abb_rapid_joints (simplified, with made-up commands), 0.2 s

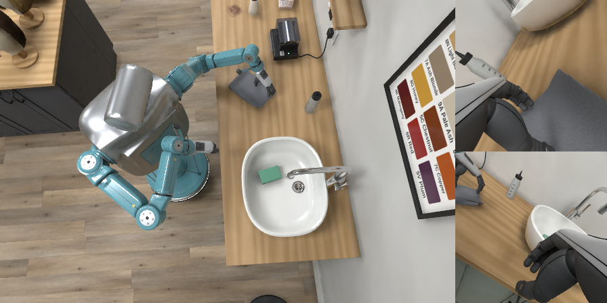R joints 89 4 -78 125 54 -89 78, 313 116 1046, -7 12 -99, 76 65 2, 25, tips 15 26 124, 21 66 125, 4 67 125. L joints -23 35 62 112 67 -85 -28, 270 574 909, -1 1 -100, -100 -1 1, 73, tips 15 -2 125, 21 -90 125, 4 -91 125. Torso joints 305. Camera 671 -85 2260, -22 20 -95, 75 66 -4
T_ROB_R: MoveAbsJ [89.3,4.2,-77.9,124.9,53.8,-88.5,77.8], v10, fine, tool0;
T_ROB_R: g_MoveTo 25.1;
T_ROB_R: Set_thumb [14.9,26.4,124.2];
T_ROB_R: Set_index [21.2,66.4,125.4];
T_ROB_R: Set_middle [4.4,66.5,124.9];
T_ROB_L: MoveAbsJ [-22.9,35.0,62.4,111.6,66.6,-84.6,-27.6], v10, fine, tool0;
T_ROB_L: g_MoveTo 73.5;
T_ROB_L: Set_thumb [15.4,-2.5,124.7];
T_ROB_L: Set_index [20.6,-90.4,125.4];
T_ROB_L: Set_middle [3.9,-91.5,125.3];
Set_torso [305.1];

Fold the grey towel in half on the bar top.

T_ROB_R: g_MoveTo 25.3;
T_ROB_R: Set_thumb [14.9,26.3,124.0];
T_ROB_R: Set_index [21.2,66.9,125.0];
T_ROB_R: Set_middle [4.4,67.0,124.9];
T_ROB_L: MoveAbsJ [-22.0,35.9,62.6,115.6,62.2,-86.0,-17.3], v150, fine, tool0;
T_ROB_L: g_MoveTo 54.2;
T_ROB_L: Set_thumb [15.4,-12.7,124.7];
T_ROB_L: Set_index [21.2,-78.5,125.4];
T_ROB_L: Set_middle [3.9,-79.5,125.3];
